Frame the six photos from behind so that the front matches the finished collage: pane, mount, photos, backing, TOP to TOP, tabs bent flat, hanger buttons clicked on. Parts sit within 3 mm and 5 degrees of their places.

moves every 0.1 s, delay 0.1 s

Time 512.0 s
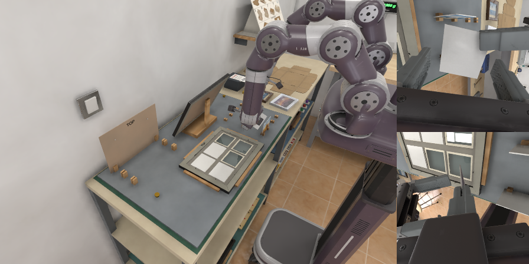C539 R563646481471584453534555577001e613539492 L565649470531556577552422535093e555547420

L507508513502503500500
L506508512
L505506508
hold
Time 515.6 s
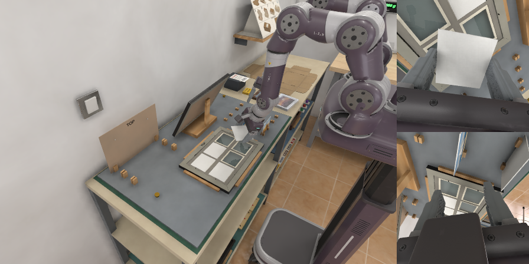C539 R570650499464591481591529470062e617534496 L548659451474592530471463589076e570537428

R502509502497521494500 L482519471491470484500
R502506501498514496500 L486519476490473482500
R502503500499509498500 L490518481491477483500
R502502500500504499500 L494515487494482487500
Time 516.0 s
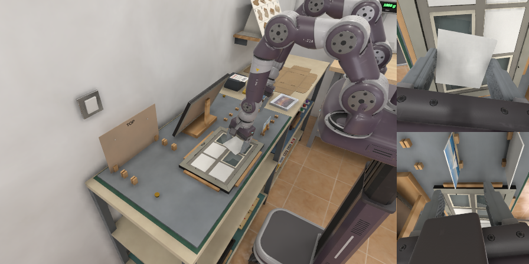C539 R571654500468594486581520444062e613536496 L540668440488599508431486571076e562542426

R501500500 L497513490495487492500
L498512493497492496500
L499511496499496498500
L500507498
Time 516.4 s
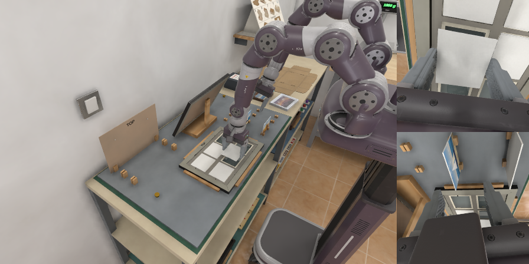C539 R571655500468594487580519443062e613536495 L539674436499600501419499559076e556549426

hold
hold
hold
hold
R501503507498500498460 L501504500
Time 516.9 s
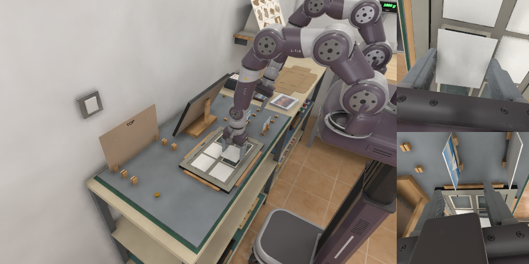C539 R571655500468594487580519443062e613536495 L538675436500600501419499558076e555551425

R500507515496500495500 L501509500
R498512523494500493500 L501511500
R498517527493500491500 L501510500
R499521520495500492500 L501508500
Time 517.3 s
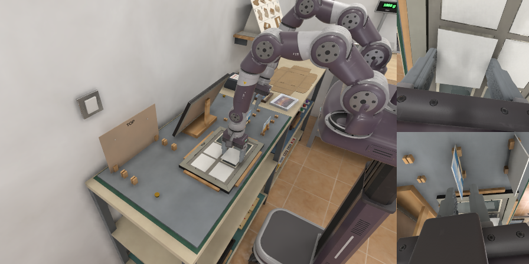C539 R571659507476595480581508442022e608539503 L538679436500600501419499558076e554554426

R499523510498500495500 L501505500
R498521501499500499500 L502502499
R498516496 L501500498
R499509497
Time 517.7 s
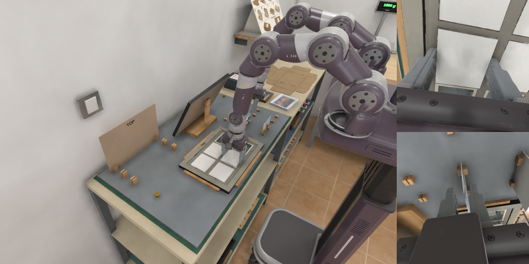C539 R570669511483595476581500442022e604550509 L539682436500600501419499558076e553556426

hold
hold
hold
L502499500
hold
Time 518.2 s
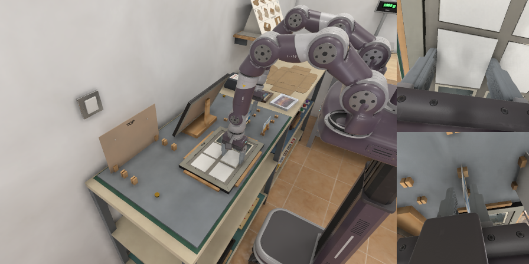C539 R569671511482595476581500442022e604552509 L538682436500600501419499558076e553557426

hold
R501499499 L501499500
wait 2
R501499500500500500478 L501499500500501500505
hold
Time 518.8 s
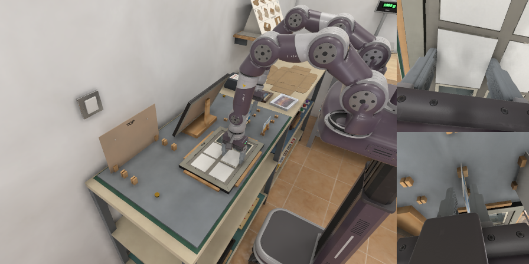C539 R569670511482595476581501442019e604552509 L539682436500600501419499558076e554557426

hold
R500499500
R500498500 L500498499
R500490500 L500493499
R500482500 L501486500
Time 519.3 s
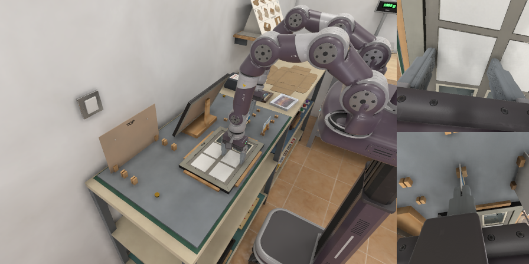C539 R570670511483595476581500442001e604551508 L539681436500600501419499559081e554555426

R500478500 L502483500
R500479500 L502484499
R501487500 L501491499
hold
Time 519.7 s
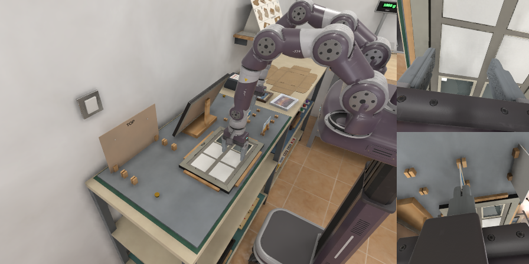C539 R569662511482596476581500442001e606545507 L539675436499600501419499559081e555551426

L500499500
hold
R501498499 L501498500500500501512
R501494497501498501500 L502494500
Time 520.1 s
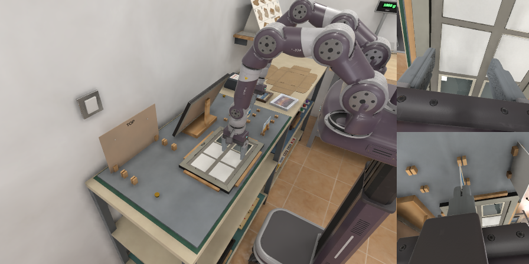C539 R569661511482596476581500442001e606544507 L539675436500600501419499559081e555550426

R501489496501496502500 L502489501501501501500
R501487493501491504500 L502487502502505503500
R499487490502485507500 L504486504503509506500
R498488486503478509500 L505484507504514509500
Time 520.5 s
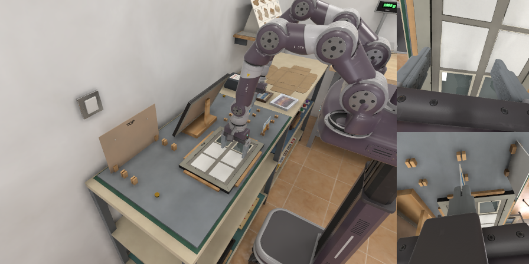C539 R569658509481595476585504448001e607541506 L539671437497600502421496561093e557546425

R498489483503473512500 L506482510506518513500e511483504
R498490479504469514500e501497497 L509480515508522517500e515483505
R497491477505466515500e502495492 L512478519508525519500e509492503
R497492476505464516500 L515478521507527515500
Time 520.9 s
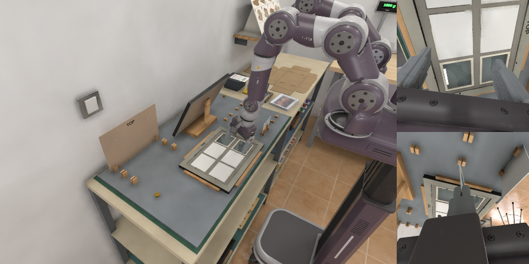C539 R567653502474593473596522484001e608537502 L542663442480597514443477578093e563539426

R497492476504463516500 L518480523506528510500
R496493477504463516500 L520483525508531505500
R496494476505464516500 L522485527511534503500
R496493477505466515500 L523487527516535502500
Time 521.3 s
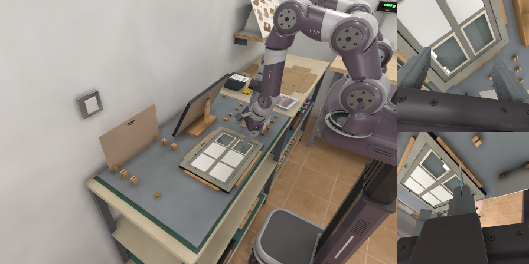C539 R565650492470588464582543537001e609536499 L549655452474590535485461591093e568534428

R497493480504470514500 L522488526520536501500
R498494483503475511500 L521491524522536500500
R498494487502480509500 L519494520522533499500
R498495492501487506500 L515496516520528498500
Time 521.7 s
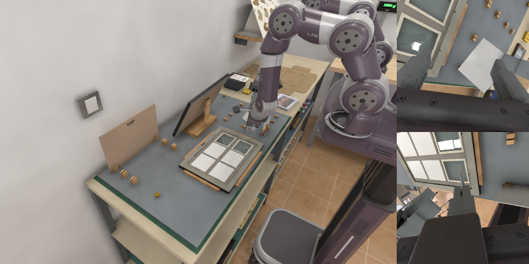C539 R564647483470585456547553570001e609537495 L559650463499576565532439572093e562537423

R499497495501493503500 L512498512517524498500
R501499497500497501500 L509500508512519498500
R502499499 L507503506508513498500
L507506510505508499500
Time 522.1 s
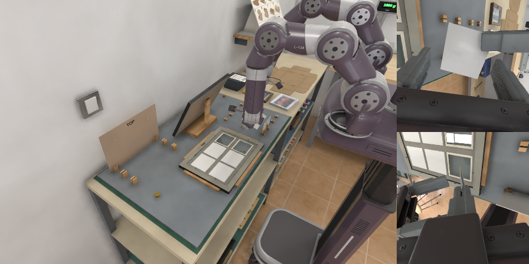C539 R563646481471584454534554577001e609537494 L564649469527558577551424540093e553546421

L508508513503504499500
L507508513
L505507510
L503504505
